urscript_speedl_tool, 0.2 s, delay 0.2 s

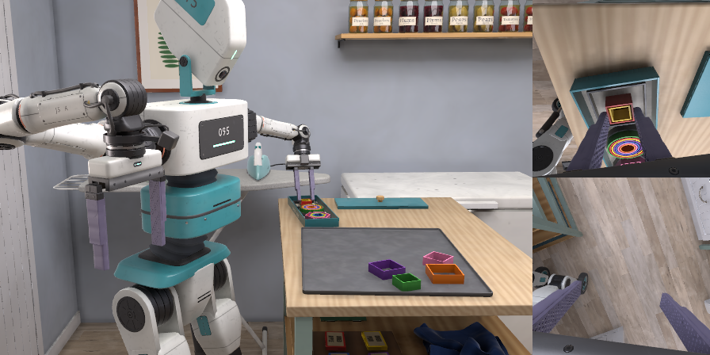R -234 322 931, 0 100 0, -50 0 -87, 128. L 146 521 2087, 6 89 -46, 99 0 13, 40. Base. Camera 1418, 0 21 98, 100 1 0

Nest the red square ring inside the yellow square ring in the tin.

speedl(in_tool([0.000, 0.000, 0.000, 0.00, 0.00, 0.00]), a=5) # right
rq_move(0) # right
speedl(in_tool([0.000, 0.000, 0.000, 0.00, 0.00, 0.00]), a=5) # left
rq_move(145) # left
set_base([0.000, 0.000, 0.00])
